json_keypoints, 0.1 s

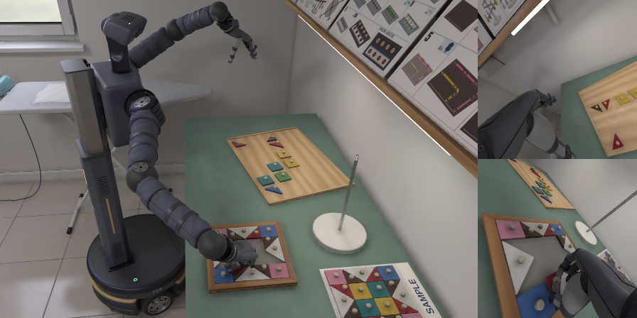R 136 -785 849, 4 1 -100, 97 24 4, 3, tips 18 33 106, 18 58 108, 7 45 63, -10 43 56, -22 41 51. L 538 -91 1218, 0 0 -100, -100 0 0, 96, tips 15 12 123, 21 -106 124, 4 -106 125, -13 -107 122, -28 -104 102. Base. Camera -251 -1422 1740, 42 72 -56, 87 -49 2
{"right": {"points": [130.6, -786.4, 969.1, 124.7, -787.8, 848.7, 147.0, -782.4, 849.7], "thumb": [18.0, 33.5, 106.2], "index": [18.3, 57.6, 108.2], "middle": [6.8, 45.3, 62.7], "ring": [-10.4, 42.6, 55.6], "little": [-22.1, 41.5, 50.6]}, "left": {"points": [538.3, -90.8, 1337.8, 480.3, -90.9, 1217.8, 596.3, -90.7, 1217.8], "thumb": [15.1, 12.0, 123.1], "index": [21.1, -105.7, 124.2], "middle": [4.0, -106.2, 125.3], "ring": [-12.5, -106.9, 121.6], "little": [-28.1, -104.4, 102.2]}, "base": [0.0, 0.0, 0.000]}

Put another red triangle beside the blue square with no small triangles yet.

{"right": {"points": [130.7, -786.9, 963.7, 126.2, -787.9, 843.4, 145.6, -783.2, 844.3], "thumb": [18.0, 37.9, 103.7], "index": [19.4, 51.3, 105.1], "middle": [6.8, 44.6, 62.5], "ring": [-10.2, 42.4, 55.6], "little": [-21.7, 41.4, 50.5]}, "left": {"points": [538.3, -90.8, 1337.8, 480.4, -90.8, 1217.7, 596.4, -90.6, 1217.8]}}
